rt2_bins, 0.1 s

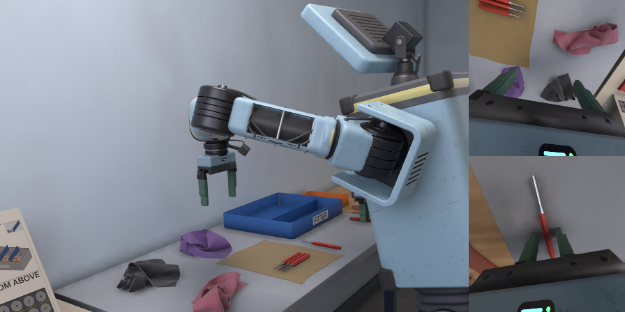R 369 -510 15, 0 0 -100, -12 99 0, 34. L 491 197 231, 0 0 -100, 0 100 0, 110. Base. Camera -379 1241 534, 61 -78 -14, -79 -61 -5

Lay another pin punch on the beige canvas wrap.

0 128 128 128 128 128 128 255 128 128 128 128 128 128 0 128 128 128
